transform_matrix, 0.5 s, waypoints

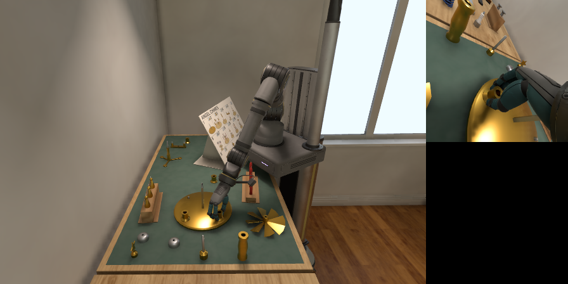R 475 219 829, 4 1 -100, 97 25 4, 15, tips 11 22 104, 20 50 105, 5 50 101. Base. Camera 831 808 1414, -46 -79 -40, -86 50 -1
matrix: -0.249 0.968 0.040 0.475 0.968 0.249 0.012 0.219 0.002 0.041 -0.999 0.829; gripper: 0.015; thumb: 0.011 0.022 0.104; index: 0.020 0.050 0.105; middle: 0.005 0.050 0.101
base: 0.000 0.000 0.000

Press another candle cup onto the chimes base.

matrix: -0.250 0.968 0.022 0.471 0.968 0.250 0.002 0.218 -0.004 0.022 -1.000 0.836; gripper: 0.000; thumb: 0.013 0.030 0.103; index: 0.020 0.049 0.105; middle: 0.005 0.049 0.104
base: 0.000 0.000 0.001
